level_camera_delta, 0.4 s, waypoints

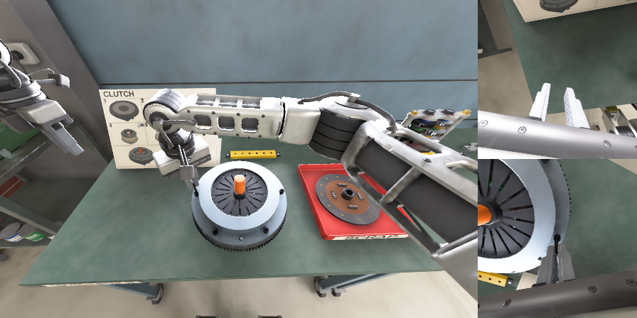R -124 347 256, 0 100 0, -80 0 -60, 5. L -418 261 299, 0 100 0, 94 -1 -35, 24. Base. Head 0 45. Camera 494, 0 71 71, 100 0 0

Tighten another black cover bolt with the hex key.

R502499501499530500495 L500500500 B500500500
